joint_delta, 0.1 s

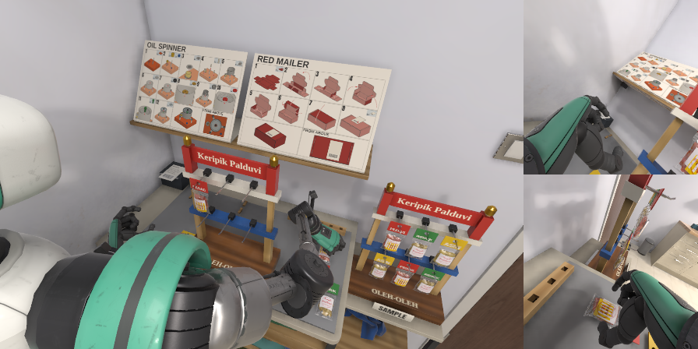R joints 43 41 -50 52 20 -77 124, 533 -517 53, 25 -6 -97, -25 -97 -1, 41, tips 15 9 117, 15 85 118, 6 44 75, -10 41 66, -21 39 60. L joints -23 16 -32 122 -89 -38 158, 408 69 237, 83 -53 -17, -56 -78 -28, 40, tips 15 -10 116, 15 -85 116, 6 -44 74, -10 -40 66, -21 -39 59. Torso joints 420. Base. Camera -141 -336 841, 80 8 -59, 12 -99 3

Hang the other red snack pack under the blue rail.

R500487495479488510511501t500500500i500500500m500500499l500500500 L500500500500500500500501t500500501i499500500m500500500r500500500l499500500 B500500500
